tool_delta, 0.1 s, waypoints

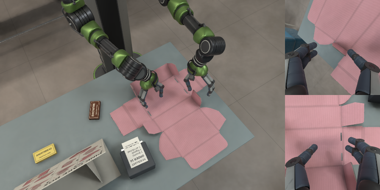R 9 932 489, 14 93 -34, -82 -8 -57, 76, tips 0 -49 146, 12 48 147, -12 41 147. L 225 884 508, 19 88 -43, -82 38 44, 79, tips 0 49 145, 12 -48 146, -12 -48 146. Base. Camera 1004, -4 87 48, 100 4 0

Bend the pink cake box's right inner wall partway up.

R511579490501504461504t500499500i500500500m500506499 L514561489499490440501t500501500i500500501m500500500 B500500500
